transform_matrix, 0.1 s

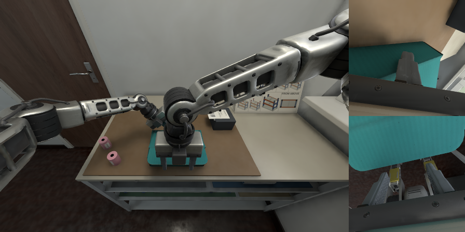R 277 -10 181, -11 0 -99, 0 -100 0, 68. L 504 12 82, -7 -67 -74, 7 -74 67, 0. Base. Head 0 43. Camera 123 0 528, 73 0 -68, 0 -100 0
right matrix: 0.993 -0.001 -0.114 0.277 -0.001 -1.000 0.000 -0.010 -0.114 0.000 -0.993 0.181; gripper: 0.068
left matrix: 0.995 0.071 -0.074 0.504 0.004 -0.743 -0.669 0.012 -0.103 0.665 -0.739 0.082; gripper: 0.000
base: 0.000 0.000 0.000
head: 0.001 0.752

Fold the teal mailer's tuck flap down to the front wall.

right matrix: 0.990 -0.001 -0.140 0.263 -0.001 -1.000 0.000 -0.010 -0.140 0.000 -0.990 0.182
left matrix: 0.995 0.072 -0.074 0.504 0.004 -0.743 -0.669 0.012 -0.103 0.665 -0.739 0.082
